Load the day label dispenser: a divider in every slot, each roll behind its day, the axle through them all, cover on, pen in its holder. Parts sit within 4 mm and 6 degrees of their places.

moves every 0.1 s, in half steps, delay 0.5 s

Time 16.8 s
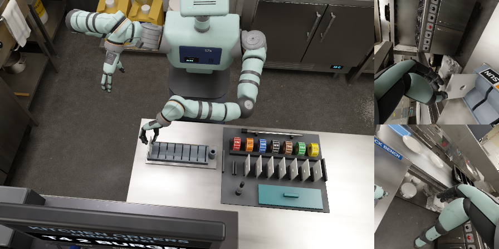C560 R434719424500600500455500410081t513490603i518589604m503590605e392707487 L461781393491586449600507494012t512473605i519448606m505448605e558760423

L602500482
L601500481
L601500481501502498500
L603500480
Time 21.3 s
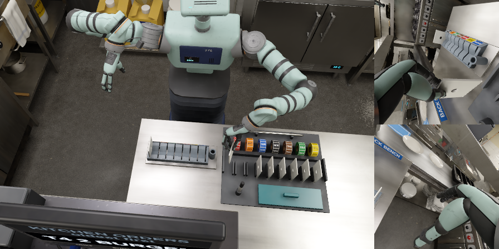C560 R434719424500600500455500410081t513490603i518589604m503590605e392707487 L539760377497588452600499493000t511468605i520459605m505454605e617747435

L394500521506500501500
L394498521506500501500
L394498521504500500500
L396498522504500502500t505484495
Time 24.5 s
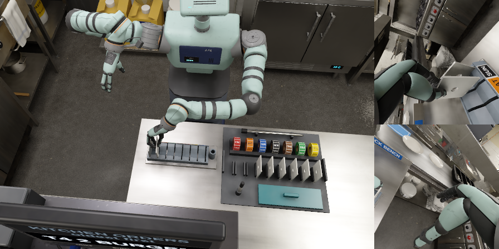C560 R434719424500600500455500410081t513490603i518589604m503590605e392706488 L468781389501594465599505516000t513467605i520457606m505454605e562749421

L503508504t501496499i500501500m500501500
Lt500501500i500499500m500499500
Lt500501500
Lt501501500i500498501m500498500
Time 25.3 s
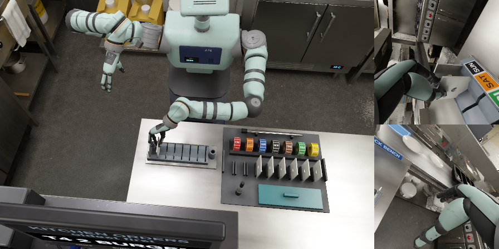C560 R434719424500600500455500410081t513490603i518589604m503590605e392706488 L469787392498587450600506507001t513469605i520456606m505453605e565755421

Li500498499
L502492501
L504468502
L508446502t499502500i500498500m500498500
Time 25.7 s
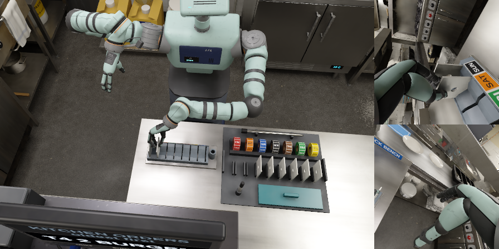C560 R434719424500600500455500410081t513490603i518589604m503590605e392706487 L469787392498587451600506507007t513471605i520453606m505450605e565755421

L531450496500502500500m500497499
L557468492
L583484485498502499500m500498500
L600496483499504497500
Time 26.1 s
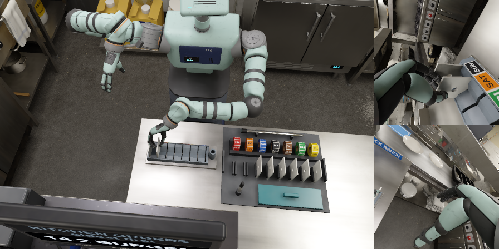C560 R434719424500600500455500410081t513490603i518589604m503590605e392706487 L469786392498587451600506507012t513473605i520448605m505449606e565755421

L605500481499504497500
L605500481499504497500
L604500483499504497500
L604500483499504497500
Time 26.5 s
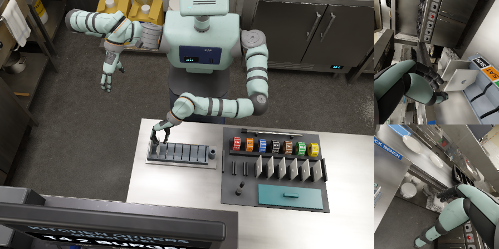C560 R434719424500600500455500410081t513490603i518589604m503590605e392706487 L475777391498587451600507506016t512475605i520446605m505447605e571750420

L605500481501504498500
L605500481501504498500
L605502481499504497500
L604502483499504497500
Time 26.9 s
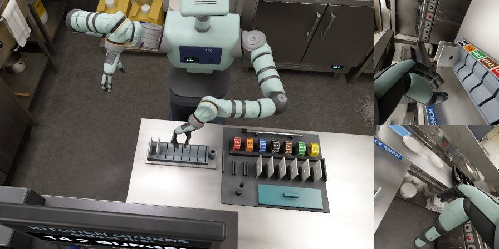C560 R434719424500600500455500410081t513490603i518589604m503590605e392707488 L494777387497586450600505504017t512475605i520446605m505446605e592750423

L605500481499504497500
L605498481499504497500
L602500482499504497500
L602500482499504497500
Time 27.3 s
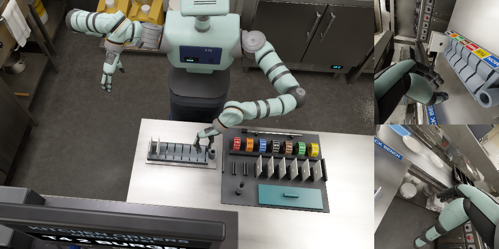C560 R434719424500600500455500410081t513490603i518589604m503590605e392707488 L520778383497586449600504500017t512475605i520446605m505446605e611750431

L602500482499504497500
L600500483
L585500484499502497500
L567498488499502497500
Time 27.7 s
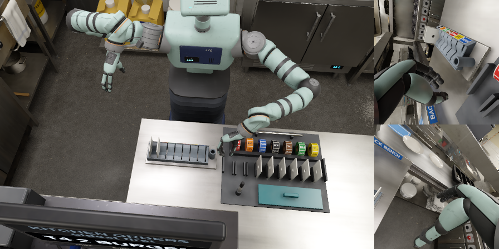C560 R434719424500600500455500410081t513490603i518589604m503590605e392707488 L543778378496586449600502496017t512475605i520446605m505446605e625749441

L537498495
hold
L499498502498500499500
hold
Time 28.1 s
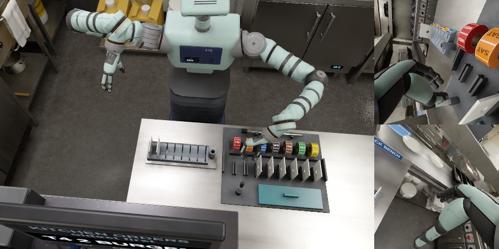C560 R434719424500600500455500410081t513490603i518589604m503590605e392707488 L565779374496586448600501494017t512475605i520446605m505446605e634749451

hold
L503514504
L505532503t500496500i500503500m500503500
L504536502t500494500i500505500m500505500
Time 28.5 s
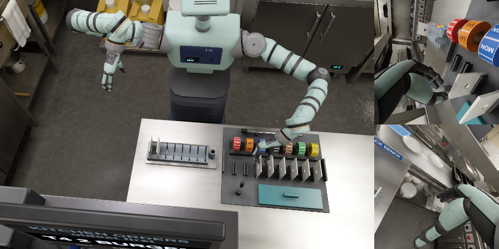C560 R434719424500600500455500410081t513490603i518589604m503590605e392707488 L575779373496585448600500493017t512475605i520446605m505446605e636749454

L499534502t500494500i500505500m500505500
L499520502t500494500i500506500m500505500
Lt500494500i500506500m500505500
Lt500494500i500506500m500505500
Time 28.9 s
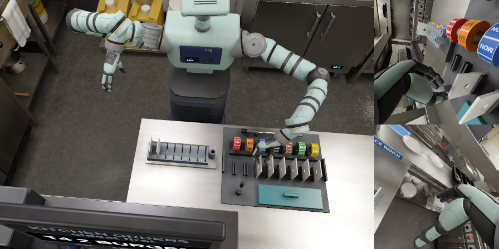C560 R434719424500600500455500410081t513490603i518589604m503590605e392706488 L575781373496585448600500492017t512475605i520446605m505446605e636750454

Lt500499499i500501499m500505499
Lt501494498i499503499m500502499
Lt501489496i498505498m500503498
L499484502t502484494i498507497m500504497
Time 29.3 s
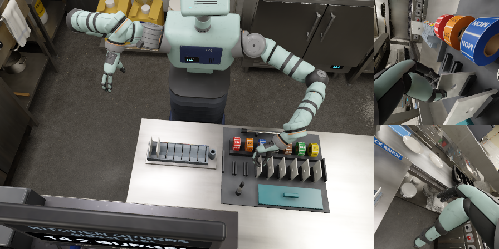C560 R434719424500600500455500410081t513490603i518589604m503590605e392707488 L575788372496585448600500492005t512469605i520451606m505451605e636753454

L499460502m500505497
L501434503t501486495
L500414504t501487495
L495406504m499506497
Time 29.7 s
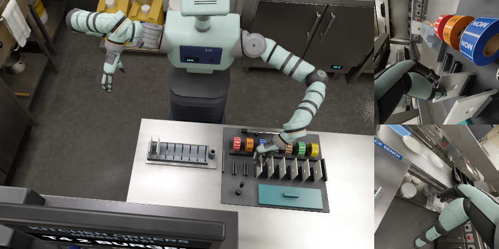C560 R434719424500600500455500410081t513490603i518589604m503590605e392707488 L575788373496585448600500493001t513468605i520454606m505455606e636753454

L489408503
L468428505503500499500
L437458512504500500500e474476468
L414482518504500500500
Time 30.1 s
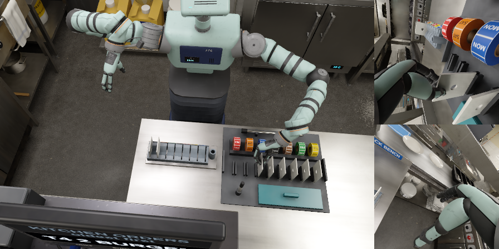C560 R434719424500600500455500410081t513490603i518589604m503590605e392707488 L575783372496585448600500492000t513466605i520454606m506454605e636750454

L404492519504500500500
L399496519504500500500
L397498520504500500500
L397500520504500500500
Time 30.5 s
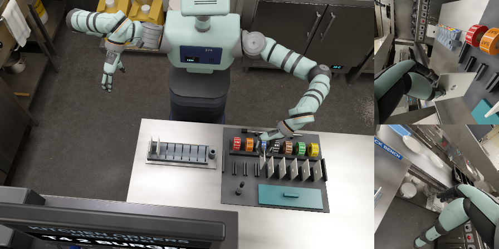C560 R434719424500600500455500410081t513490603i518589604m503590605e392706488 L573763373496585448600500493000t512466605i520454605m505454605e634742451

L398500521504500500500
L400498522504500500500
L398498521504502502500
L398498521504502502500
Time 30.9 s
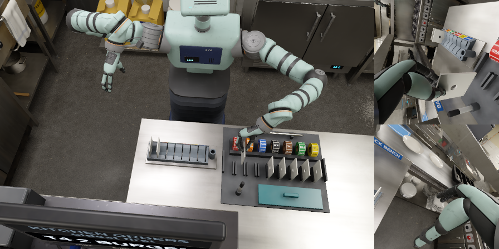C560 R434719424500600500455500410081t513490603i518589604m503590605e392706488 L552760376497588452600500493000t512466605i520454605m505454605e626740442

L399498519504500500500
L399498519504500500500
L401498520504500500500
L401498520504500502500
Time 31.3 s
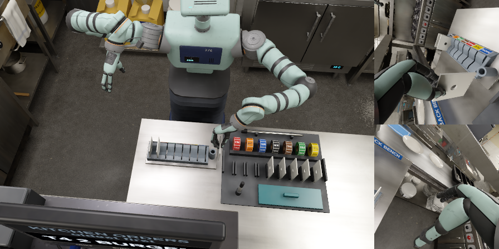C560 R434719424500600500455500410081t513490603i518589604m503590605e392706488 L529761380498589455600499493000t512466605i520454605m505454605e613739432

L401498520504500502500
L409498518504500500500
L425498514504500502500
L451498510
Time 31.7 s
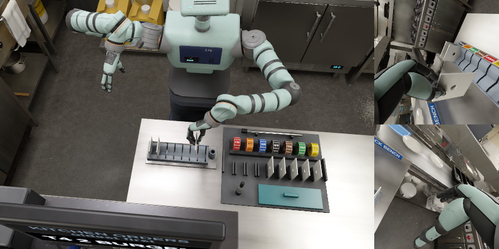C560 R434719424500600500455500410081t513490603i518589604m503590605e392706488 L506761384498591459600499493000t512466605i520454605m505454605e596737424

L483496507
L501496503500500500500
hold
hold
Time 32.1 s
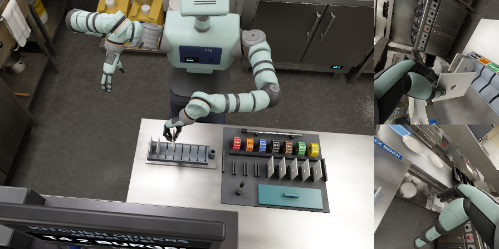C560 R434719424500600500455500410081t513490603i518589604m503590605e392706488 L484762387498593462600499493000t512466605i520454605m505454605e576735421

L504520502498500504500
L504544502499500506500
L504552500e511532497
L504552500
